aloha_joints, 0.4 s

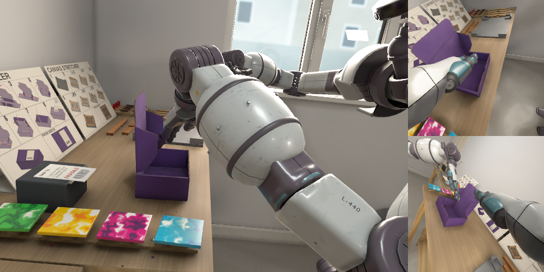R joints 78 75 -40 120 98 -41 -15, 672 -254 1037, 28 31 -91, 58 69 42, 35, tips 73 128 92, 38 178 119, 6 190 125. L joints 85 41 -40 108 82 -92 10, 672 121 965, -32 -5 -95, -64 75 17, 35, tips 72 -128 92, 38 -177 120, 6 -190 126. Torso joints 380. Base. Camera 670 817 1227, -2 -96 -28, -99 0 10
[1.486, 0.713, -0.691, 1.878, 1.433, -1.598, 0.170, 0.30, 0.072, -0.128, 0.092, 0.038, -0.177, 0.120, 0.006, -0.190, 0.126, 1.360, 1.316, -0.694, 2.103, 1.709, -0.717, -0.255, 0.30, 0.073, 0.128, 0.092, 0.038, 0.178, 0.119, 0.006, 0.190, 0.125, 0.380, 0.000, 0.000, 0.000]

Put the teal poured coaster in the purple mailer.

[1.435, 0.829, -0.598, 1.857, 1.587, -1.613, -0.236, 0.26, 0.072, -0.128, 0.092, 0.038, -0.177, 0.120, 0.007, -0.185, 0.130, 1.362, 1.312, -0.696, 2.101, 1.704, -0.722, -0.252, 0.30, 0.073, 0.128, 0.092, 0.038, 0.178, 0.119, 0.006, 0.190, 0.126, 0.380, 0.000, 0.000, 0.000]
